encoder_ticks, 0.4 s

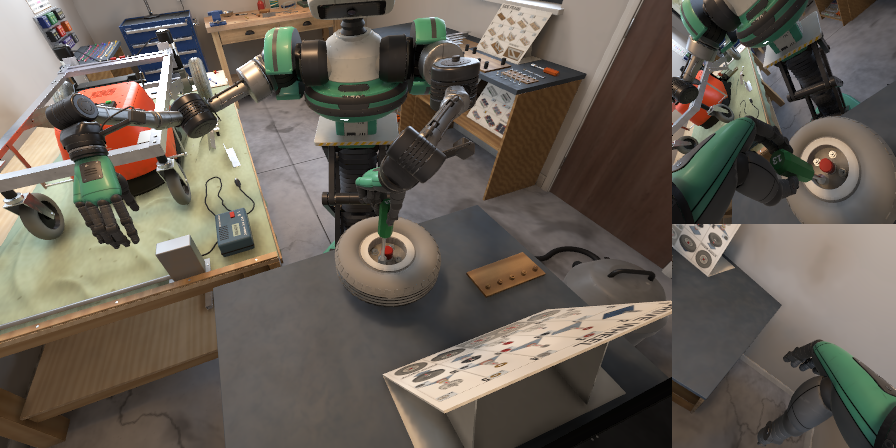R joints 64 52 -23 66 72 -87 -29, 584 -436 281, 0 0 -100, 89 46 0, 95, tips 15 -8 124, 21 102 126, 4 102 125, -12 103 122, -27 100 104. L joints 99 6 -94 31 127 -115 -122, 528 80 257, 0 0 -100, 90 43 0, 26, tips 14 -24 125, 24 -67 126, 6 -64 125, -10 -42 56, -22 -41 51. Torso joints 319. Base. Camera 1016 50 690, -72 -11 -69, -8 99 -7
2781,2636,1786,2802,2864,1059,1718,95,15,-8,124,21,102,126,4,102,125,-12,103,122,-27,100,104,3178,2118,973,2402,3496,738,662,26,14,-24,125,24,-67,126,6,-64,125,-10,-42,56,-22,-41,51,319,0,0,2048

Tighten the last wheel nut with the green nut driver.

2777,2637,1787,2803,2865,1061,1717,95,15,-9,124,21,102,125,4,102,125,-12,103,122,-28,102,104,3213,2366,943,2763,3578,1096,1144,40,15,-19,125,24,-73,126,6,-74,125,-10,-40,62,-22,-40,54,320,0,0,2048
